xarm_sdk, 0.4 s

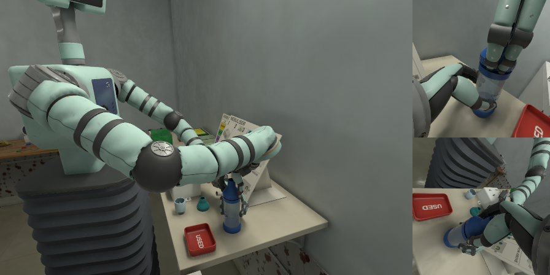R 444 -176 1045, 0 0 -100, -61 80 0, 47, tips 13 9 105, 18 68 105, 3 69 105. L 453 -171 965, -24 -78 -57, -96 29 0, 45, tips 13 -6 105, 18 -64 105, 4 -64 105. Base. Camera 311 -740 1403, 11 95 -30, 99 -13 -4
right.set_servo_cartesian([444.5, -176.0, 1045.1, -180.0, 0.2, -142.7])
right.set_gripper_position(494)
right.move_thumb(13.0, 8.9, 104.5)
right.move_index(17.6, 68.0, 105.2)
right.move_middle(3.4, 68.6, 105.0)
left.set_servo_cartesian([452.8, -170.8, 964.9, -179.6, -54.9, -107.3])
left.set_gripper_position(475)
left.move_thumb(13.1, -6.1, 104.7)
left.move_index(17.8, -64.0, 105.3)
left.move_middle(4.0, -63.6, 105.2)
base.move(0.0, 0.0, 0.0)

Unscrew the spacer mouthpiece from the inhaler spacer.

right.set_servo_cartesian([445.1, -174.9, 1052.9, -180.2, -0.1, -114.2])
right.set_gripper_position(341)
right.move_thumb(13.4, 32.1, 100.6)
right.move_index(16.9, 53.8, 103.3)
right.move_middle(4.0, 59.2, 103.1)
left.set_servo_cartesian([452.9, -170.6, 964.0, -179.7, -54.9, -107.3])
left.set_gripper_position(320)
left.move_thumb(14.4, -41.2, 97.6)
left.move_index(16.7, -45.1, 100.2)
left.move_middle(3.5, -49.3, 100.7)
